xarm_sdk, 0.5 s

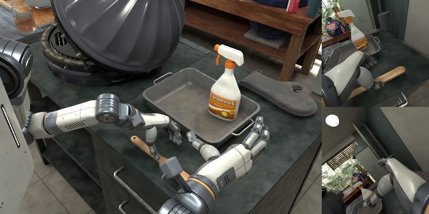R 505 98 325, 4 100 -8, 96 -1 28, 96, tips 15 -23 118, 21 117 118, 4 117 119, -13 117 115, -28 114 95. L 391 252 97, 34 -22 -92, -73 -67 -11, 62, tips 15 -8 124, 21 -85 126, 4 -86 125, -13 -86 122, -27 -88 109. Camera 383 -371 781, -1 76 -65, 100 1 0
right.set_servo_cartesian([504.7, 98.4, 325.1, 105.5, -72.8, 163.0])
right.set_gripper_position(850)
right.move_thumb(15.1, -23.1, 117.5)
right.move_index(20.9, 116.7, 118.1)
right.move_middle(3.5, 116.9, 119.1)
right.move_ring(-12.5, 117.2, 115.3)
right.move_little(-28.0, 113.8, 95.3)
left.set_servo_cartesian([390.9, 252.3, 96.9, -173.0, -22.7, -50.3])
left.set_gripper_position(551)
left.move_thumb(15.1, -8.1, 124.2)
left.move_index(20.8, -85.1, 125.7)
left.move_middle(3.9, -85.6, 125.1)
left.move_ring(-12.9, -85.5, 122.0)
left.move_little(-27.4, -87.8, 109.4)

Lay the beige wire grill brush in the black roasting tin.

right.set_servo_cartesian([504.8, 98.5, 325.2, 105.5, -72.8, 163.0])
right.move_thumb(14.1, -23.5, 117.1)
right.move_index(20.8, 116.0, 117.7)
right.move_middle(3.6, 117.0, 119.1)
right.move_ring(-12.4, 116.9, 115.7)
right.move_little(-28.0, 113.5, 95.7)
left.set_servo_cartesian([387.6, 247.0, 87.5, -173.1, -22.8, -50.6])
left.set_gripper_position(527)
left.move_thumb(15.1, -11.1, 124.3)
left.move_index(20.8, -83.1, 125.7)
left.move_middle(3.9, -83.1, 125.0)
left.move_ring(-12.9, -83.1, 122.0)
left.move_little(-27.4, -85.9, 109.4)
